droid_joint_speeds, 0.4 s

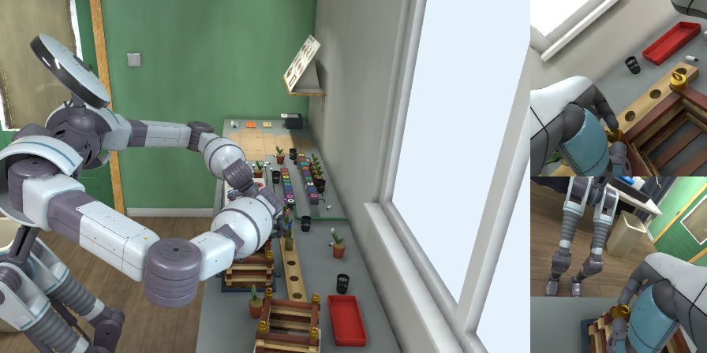R joints 107 39 -90 104 118 -83 -87, 568 -65 117, 0 -1 -100, -85 52 0, 9, tips 24 37 134, 27 78 136, 9 55 92. L joints 97 43 -80 117 43 -76 64, 698 64 117, -1 1 -100, -98 19 1, 11, tips 24 -36 133, 26 -79 135, 9 -55 92. Torso joints 443. Base. Camera 602 -1278 976, 5 91 -42, 100 -4 3

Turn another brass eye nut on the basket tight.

[0.03, 0.42, -0.08, 0.42, -0.41, 1.03, 1.53, 1.00, 0.004, 0.032, -0.017, 0.007, -0.034, -0.017, 0.000, -0.001, -0.014, 0.18, 0.15, -0.16, -0.26, 1.02, 0.88, -1.86, 1.00, 0.006, -0.041, -0.018, 0.008, 0.040, -0.018, 0.000, -0.001, -0.014, 0.000, 0.000, 0.000, 0.000]
